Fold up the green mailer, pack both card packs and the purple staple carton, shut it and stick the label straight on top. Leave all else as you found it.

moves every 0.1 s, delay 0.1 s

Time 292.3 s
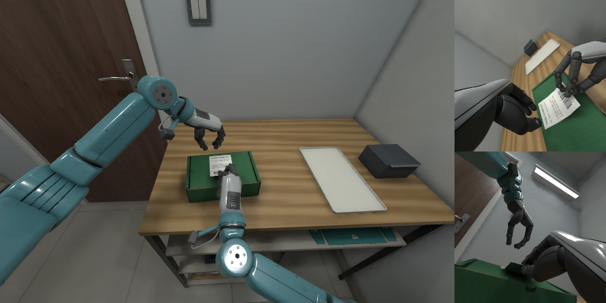C542 R495600336478543588528417547000t515539624i521549625m504557624e564613251 L488588356498599516405503469016t515469625i521438625m504438625e420567295 E498542

L507528502503501501500
L501524500
L500518500
L500514500
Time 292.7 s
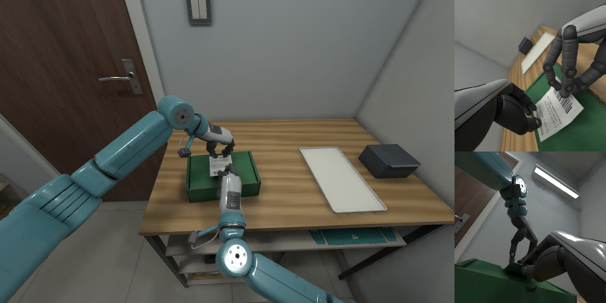C542 R495600336478543588528417547000t515539624i521549625m504557624e564613251 L493599357497597522404503472016t515469625i521438625m504438625e423572293 E498542

L500510500
hold
L500503498
L500496493
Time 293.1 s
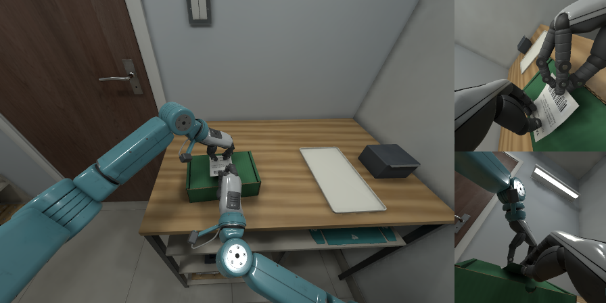C542 R495600336478543588528417547000t515539624i521549625m504557624e564613251 L493602358497597523404504472016t515469625i521438625m504438625e423574293 E498542

L501492485
L502494477
L503501479
L502508488
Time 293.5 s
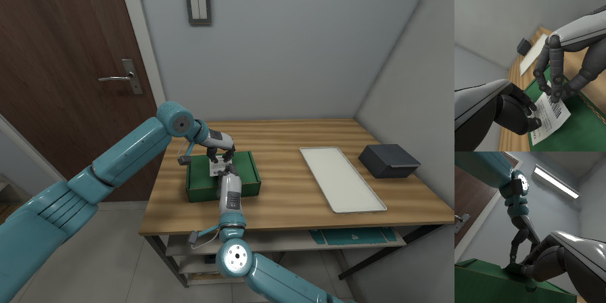C542 R495600336478543588528417547000t515539624i521549625m504557624e564613251 L494600352497597523404503472016t515469625i521438625m504438625e421575292 E498542

L500511496
Rm500500501 L499513500
Rt502507498 L499512501
Rt502508497 L499512501
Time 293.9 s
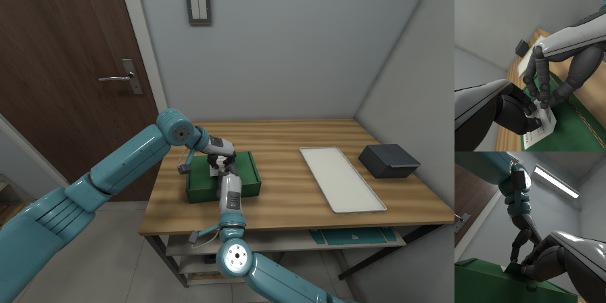C542 R495600337478543588528417547000t515538625i521549625m504556624e564613251 L495602349497597523404504472016t515469625i521438625m504438625e419577290 E498542

Rt502509497i500499499m500499499
L499512501499500500500
Li501500500
Ri499500500
Lt501500500
Rt502506498
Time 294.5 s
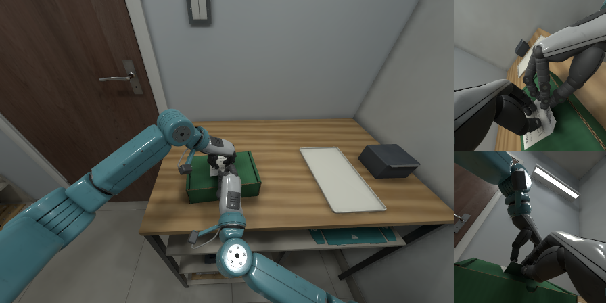C542 R495600337479543588528417547000t515539624i521549625m504556624e564613252 L495602349497597523404504471016t515469624i521438625m504438625e420577290 E498542

R500498500t501502500i501499500
R500497500t500499500i501500500m500501500 Lt501499500
R500496501t500498500i500501500 Li500499501
R500497501t500498499i500502500m500503500
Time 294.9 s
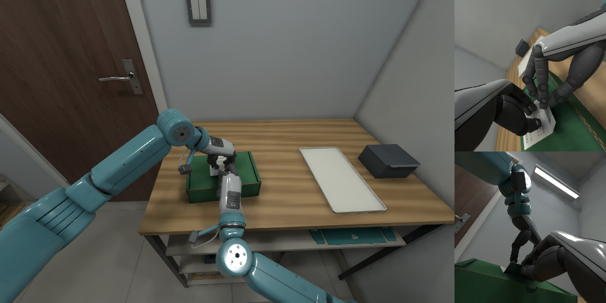C542 R495600337478543588528417547000t514538625i521549625m504556624e564613252 L495602349497597523404504471016t515469624i521439625m504438625e420577290 E498542

R500497500t501499499i500503501m500503500
R500498500t501496499i500507501m500506500
R500497500t502496500i500513501m500506501 Li500497501
Rt503497500i500512501m500504501 Lt502498500i500497500
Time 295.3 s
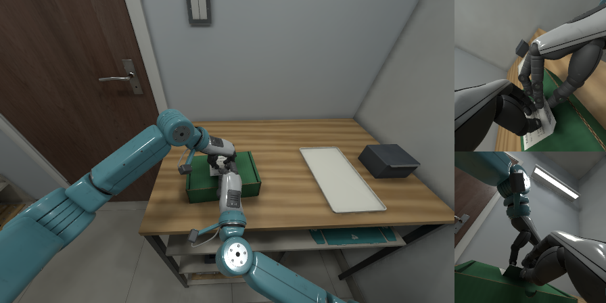C542 R496599337478542588528417547009t513532625i521553626m504560624e564613252 L495602349497597523404504472016t515469624i521439625m504438625e420577290 E498542

R499498500i500506500m500500501
Rt504500499i500501499m500498500
R499497497 Lt502498500
R500494494t504501499m500499500
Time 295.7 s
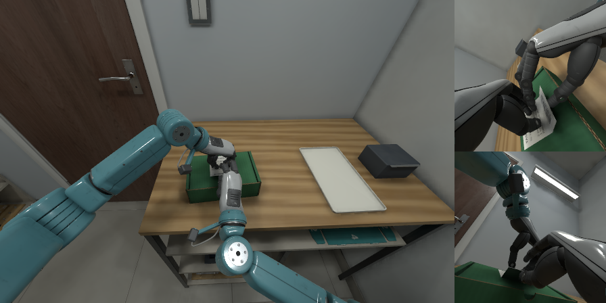C542 R496598337479542588528416547019t513528625i521563626m504563625e564613252 L495602349497597523404504471016t514469624i521438625m504438625e420577290 E498542

R500490491t505504499e502500499
R500487489 Lt502498500i500498501
R500484487t505508499
R500482486t506510498
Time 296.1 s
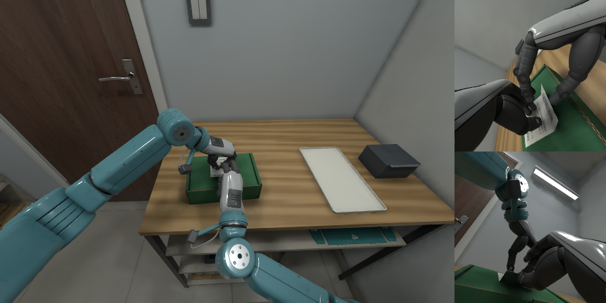C542 R496595335479543588528416547024t513523625i521563626m504562625e564613252 L495602348497597523404504472014t518467624i521437625m504438625e420577290 E498542

R502485488t500505500 Lt498501501
R502487493
R501492496t497500501 Lt497502501i501499501
hold
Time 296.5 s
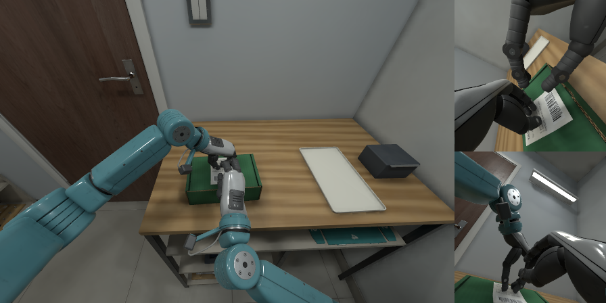C542 R496588330478542588528416547015t517532624i521563626m504562625e564614250 L495602349497597523404504471014t517466624i521437626m504438625e420577291 E498542

Lt497503501
Lt497503500i501499500
Lt497504500
hold
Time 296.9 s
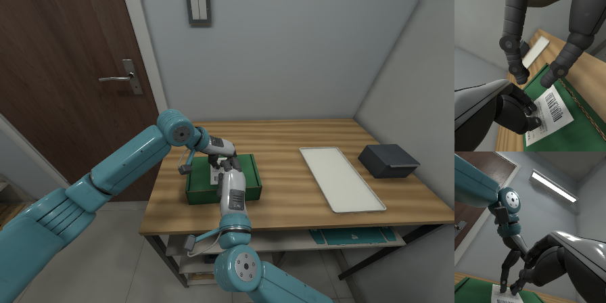C542 R496587329478542588528417547015t515532625i521563626m504562625e564614250 L495602349498597523404505472014t515467624i521438625m504438625e420577290 E498542

hold
R499501503 Lt499503501i500498501
hold
Lt500503501
Lt501503501
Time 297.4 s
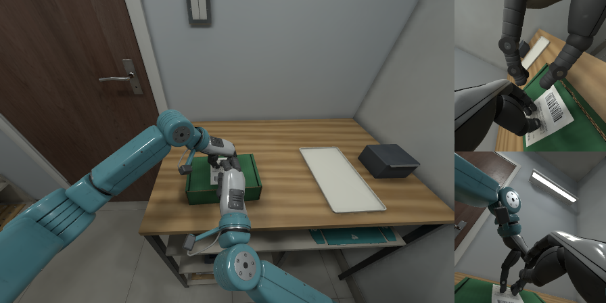C542 R496587329478542588528417547015t515532625i521563626m504562625e564614250 L495602349498597523404505472015t513469624i521439625m504438625e420577290 E498542

Lt502502501i500497501
hold
R506500503t500495500i500505500m500505500 L497507501t503502501
R516497506t500489500i500510500m500511500 L497500501e497495502
R527494508t500484500i500515500m500515500 L499495495499500501500t503503501
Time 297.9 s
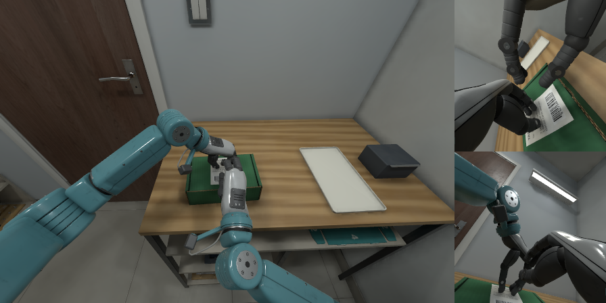C542 R498587330478543588528417547020t515530625i521565626m504565625e564614250 L495602348498597523404504472016t514469625i521437626m504438625e420577290 E498542

R536492510t500482500i500517500m500517500 L501494484498501500500t503502500
R541491511t500482500i500518500m500518500 L503496475497502500500t500499500i500501500
R543490512t500482500i500518500m500518500e540488504 L503499473497503500500t499498499i500502499
R543490512t500482500i500517500m500518500 L503501477497502500500
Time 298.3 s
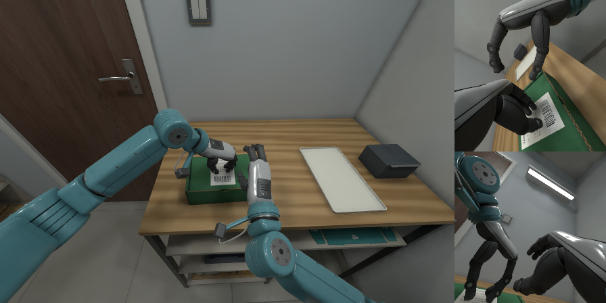C542 R513583334478543588528417548063t515508625i521586626m504586625e576612250 L495600341498598520404503473018t516470625i521436626m504438625e417577290 E498542

R543490512t500482498i500516498m500517500 L502505484497501500500
R542490511i500510498 L501508492
R541491511 L500510497
R535492510 L500508499
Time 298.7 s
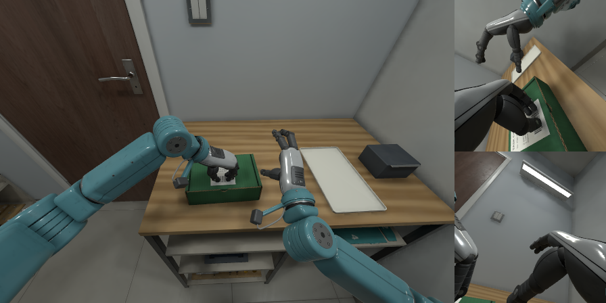C542 R531579338478543588528417548096t515489623i521605624m504605626e593605251 L496602335498598517403502475016t515469624i521438625m504438625e416579288 E498542

R526494507 L500506500
R516497505 L500502500
L500495501t501499500
L500489501
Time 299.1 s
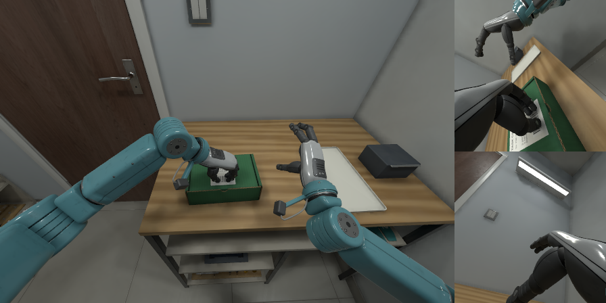C542 R541577341478543588528417547096t515488623i521605624m504606625e603599250 L496603335498599517403502475016t515469624i521438625m504438625e416579288 E498542

R500500499 L500486500
L500490500
L500495500
hold
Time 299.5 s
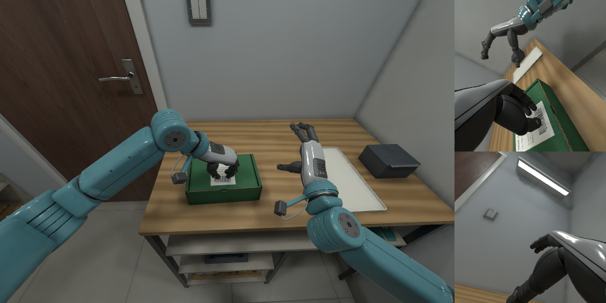C542 R541577341478543588528417547096t515488623i521605624m504606625e604599249 L496598335498599517403502475015t515468624i521438625m504438625e416577289 E498542

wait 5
R500500499
hold
hold
hold
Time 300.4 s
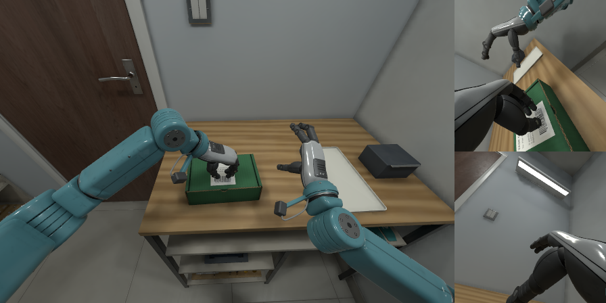C542 R541577341478543588528417547096t515488623i521605624m504606625e604599249 L496598335498599517403502475015t515468624i521438625m504438625e416577289 E498542

L489495500501498498500t500506500i500494500m500494500
L477489499501496497500t500512500i500488500m500488500
R500500500 L466484499501493496500t500516500i500484500m500484500
L460481499501492496500t500518500i500483500m500483500
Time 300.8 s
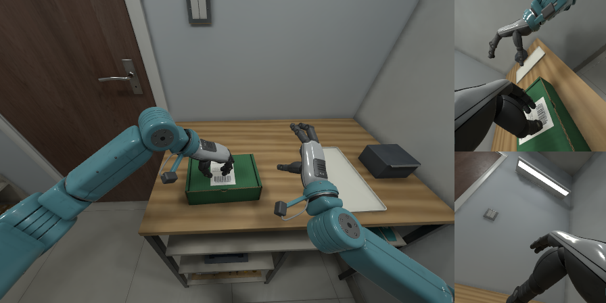C542 R541577341478543588528417547096t515488623i521605624m504606625e604599249 L490595335500598518404506471031t515476624i521430625m504430625e412577287 E498542

L457480499502491495500t500518500i500483500m500483500
L456480499502491495500t500519500i500482500m500482500
L456480499501491495500t500518500i500482500m500482500
L456480499501491495500t500517499i500485499m500483500
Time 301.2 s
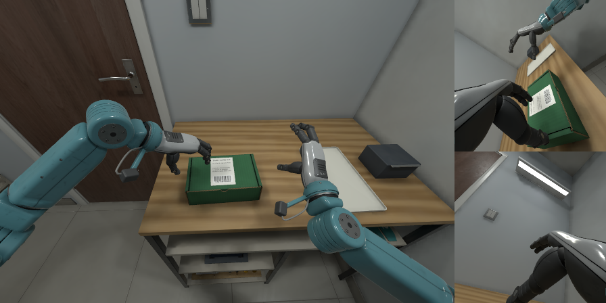C542 R541577341478543588528417547096t515488623i521605624m504606625e604599249 L472586335505598521410513459076t515499625i521407626m504407626e398575280 E498542

L457481498501492495500i500491498
L460481498502492496500i500496499
L469485499501494497500
L478490500501496498500
